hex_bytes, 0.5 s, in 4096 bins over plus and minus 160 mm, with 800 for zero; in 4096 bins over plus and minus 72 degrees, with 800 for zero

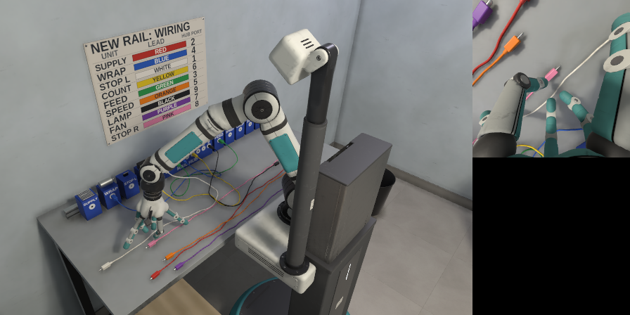R -288 920 873, -11 99 -10, -63 1 77, 30, tips 0 -23 147, 113 -37 129, 14 19 147, -13 18 147, -113 -37 129. Base. Camera 969, 0 57 82, 100 -1 0

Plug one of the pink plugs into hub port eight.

81378399480C80183ADCA8008387F27F38078147E67D87ED81F7D47EB800800800800800800
